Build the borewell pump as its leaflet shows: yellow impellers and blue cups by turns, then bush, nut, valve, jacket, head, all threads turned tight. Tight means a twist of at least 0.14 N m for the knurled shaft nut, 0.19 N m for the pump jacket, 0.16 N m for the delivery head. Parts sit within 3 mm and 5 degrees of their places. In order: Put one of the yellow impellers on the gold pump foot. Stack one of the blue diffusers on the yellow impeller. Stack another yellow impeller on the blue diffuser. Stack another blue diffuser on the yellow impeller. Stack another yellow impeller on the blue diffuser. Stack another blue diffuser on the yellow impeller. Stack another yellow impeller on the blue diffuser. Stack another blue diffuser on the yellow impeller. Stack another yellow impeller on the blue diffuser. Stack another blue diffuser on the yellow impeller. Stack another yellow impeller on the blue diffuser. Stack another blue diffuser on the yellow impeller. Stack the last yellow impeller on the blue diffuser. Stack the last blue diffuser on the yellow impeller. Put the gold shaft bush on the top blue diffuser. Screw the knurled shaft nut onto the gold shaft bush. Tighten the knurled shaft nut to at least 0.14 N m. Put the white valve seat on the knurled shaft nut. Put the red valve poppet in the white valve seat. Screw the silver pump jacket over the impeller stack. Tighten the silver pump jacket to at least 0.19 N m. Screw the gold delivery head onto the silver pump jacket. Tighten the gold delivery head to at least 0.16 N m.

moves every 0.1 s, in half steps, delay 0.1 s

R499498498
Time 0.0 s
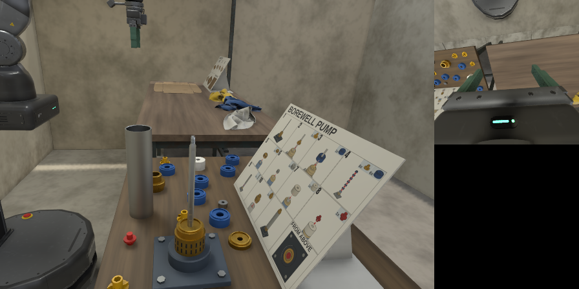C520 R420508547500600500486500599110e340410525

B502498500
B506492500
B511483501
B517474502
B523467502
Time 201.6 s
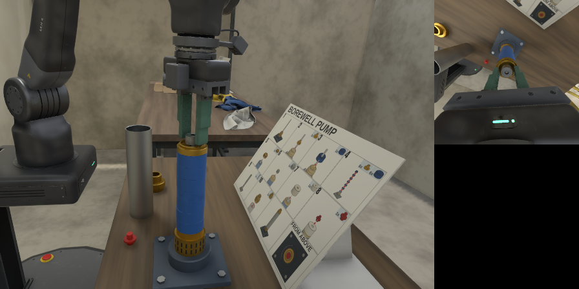C520 R493540362500600500576500435033e426448417

R498498501500392500500
R498498501500392500500
R498498501500390500500
R499498503500390500500
R498498501500392500500
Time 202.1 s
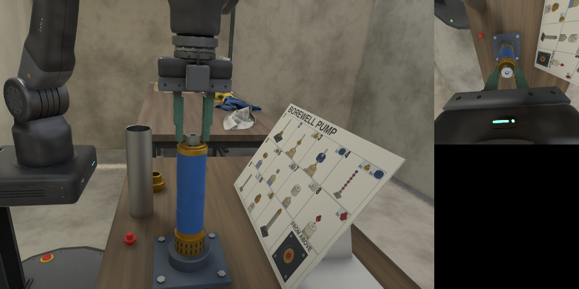C520 R493540362500600500595500531033e426448417

R497498502500392500500
R497498502500390500500
R498498501500390500500
R498498501500392500500
R498500501500392500500
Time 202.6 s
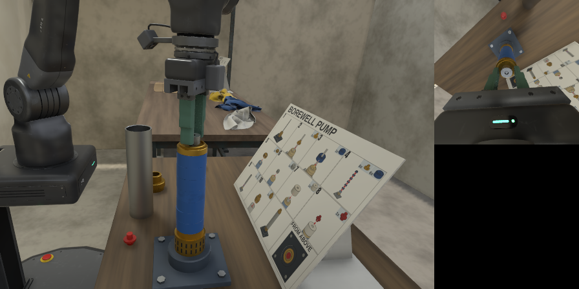C520 R493540362500600500523500597033e426448417

R498498504500390500500
R499498503500390500500
R498498501499392498500
R498500501499392498500
R497498502500390500500
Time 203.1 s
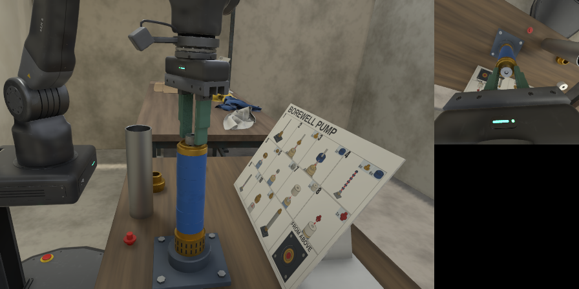C520 R493540362500600500429500571033e426448417

R498498501500398500500
R498498501500436500500
hold
R498498501500496500500
R498498501500500500467
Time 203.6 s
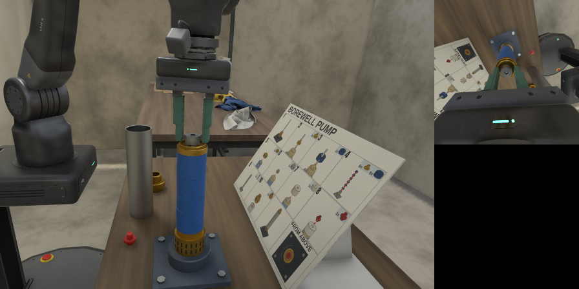C520 R493540362500600500400500509033e426448417

hold
hold
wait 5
R495498503
hold
hold
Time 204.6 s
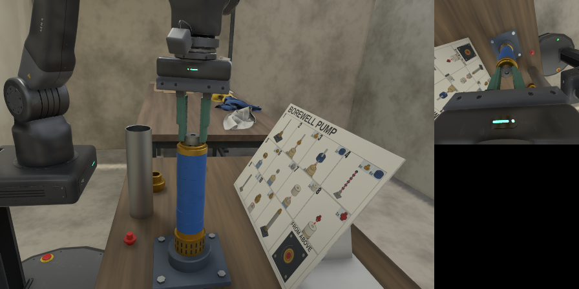C520 R493540362500600500400500509024e426448417

R495498503500546500500
R495498503500590500500
R495498503500608500500
R495498503500610500500
R495498503500610500500
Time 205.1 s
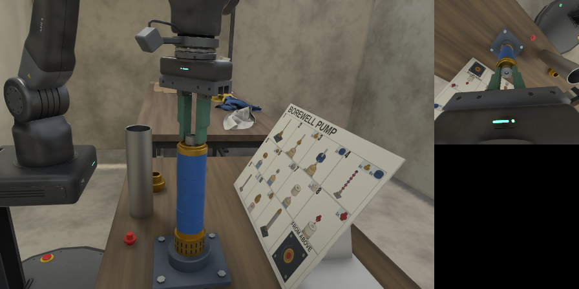C520 R493540362500600500424500565024e426448417

R495498503500610500500
R495498503500612500500
R495498503500612500500
R495498503500610500500
R495498503501610502500
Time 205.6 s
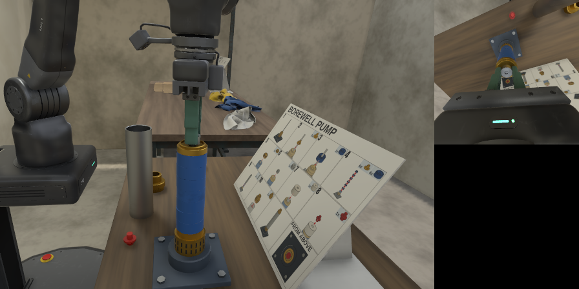C520 R493540362501600500517500599024e426447417

R495498503501610502500
R495498503501610502500
R495498503501610502500
R495498503501612502500
R495498503500612500500
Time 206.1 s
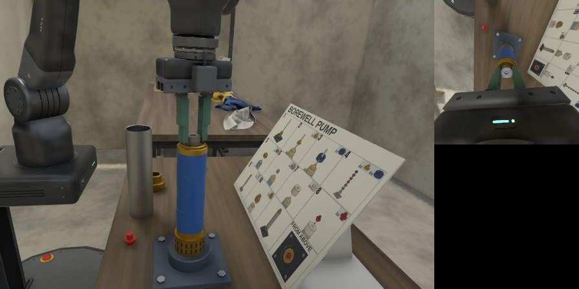C520 R493540362500600500593500538024e426448417

R495498503500610500500
R495498503501610502500
R495498503501610502500
R495498503500610500500
R495498503500610500500
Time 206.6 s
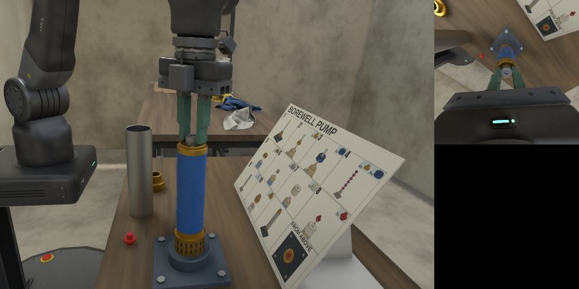C520 R493540362500600500581500441024e426448417

R495498503501610502500
R495498503501612502500
R495498503500612500500
R495498503500604500500
R495498503500564500500
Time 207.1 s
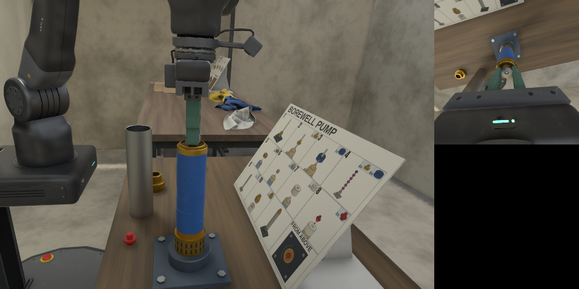C520 R493540362501600500492500400024e426447417

R495498503501524502500
hold
hold
R495498503500500500510
hold
hold
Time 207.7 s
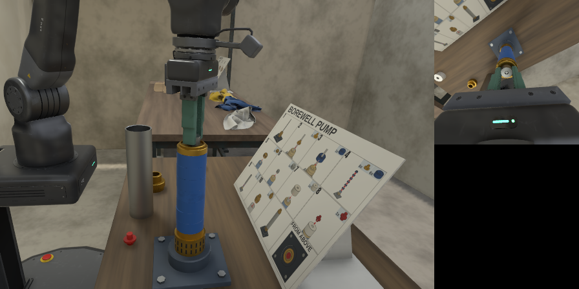C520 R493540362500600500473500404024e426447417

hold
R498500501500494500500
R498500501500456500500
R498498501500414500500
R498498501500394500500
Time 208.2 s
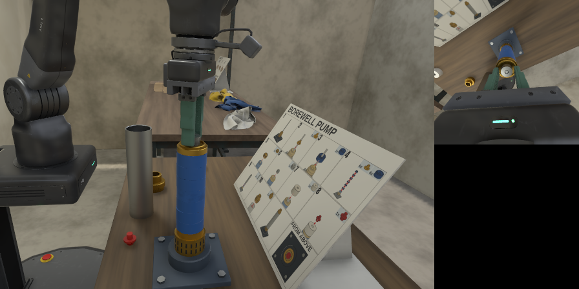C520 R493540362500600500486500401034e426448417

R499498503500392500500
R499498503500390500500
R498498501500390500500
R498498501500392500500
R497498502500392500500
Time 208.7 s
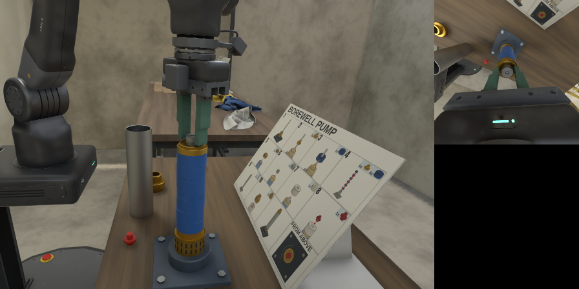C520 R493540362500600500576500436034e426448417

R497498502500390500500
R498498501500390500500
R498498501500392500500
R498498501500392500500
R498498501500392500500
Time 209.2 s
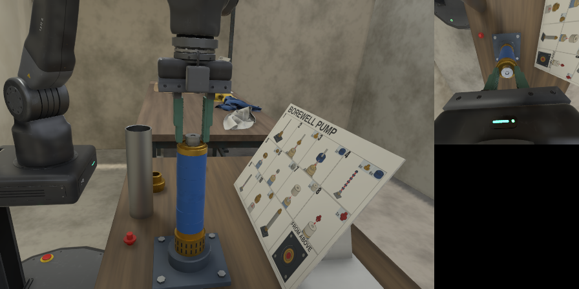C520 R493540362500600500595500531034e426448417

R498498501500390500500
R497498502500390500500
R497498502500392500500
R499498503500392500500
R499498503500390500500
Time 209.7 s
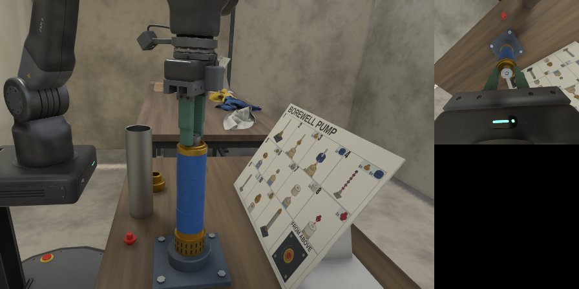C520 R493540362500600500523500597034e426448417

R498498501500390500500
R498498501500392500500
R498498501500392500500
R498498501500390500500
R497498502499390498500
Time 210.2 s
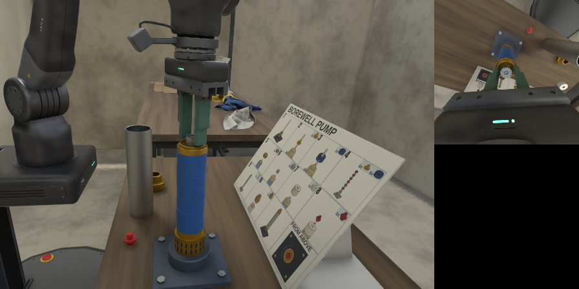C520 R493540362500600500429500571034e426448417

R497500502499398498500
R498498501500438500500
R498498501500478500500
hold
R498498504500500500466
